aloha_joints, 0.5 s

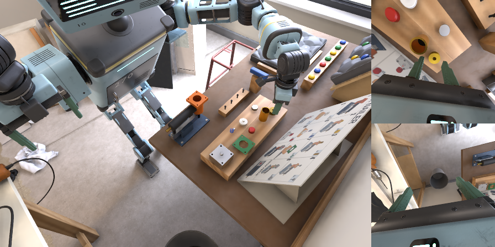R joints 38 132 24 113 -39 97 -147, 340 -344 363, 0 0 -100, 0 100 0, 110. L joints 131 38 -103 75 99 -85 65, 619 279 87, 0 -1 -100, -50 87 -1, 45. Torso joints 346. Base. Camera 787 -312 768, -45 37 -82, 71 69 -8
[2.283, 0.663, -1.802, 1.305, 1.736, -1.479, 1.142, 0.41, 0.660, 2.302, 0.421, 1.964, -0.686, 1.690, -2.568, 1.00, 0.346, 0.000, 0.000, 0.000]

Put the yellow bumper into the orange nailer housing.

[2.272, 0.669, -1.794, 1.313, 1.726, -1.475, 1.049, 0.41, 0.660, 2.302, 0.421, 1.964, -0.686, 1.690, -2.569, 1.00, 0.346, 0.000, 0.000, 0.000]
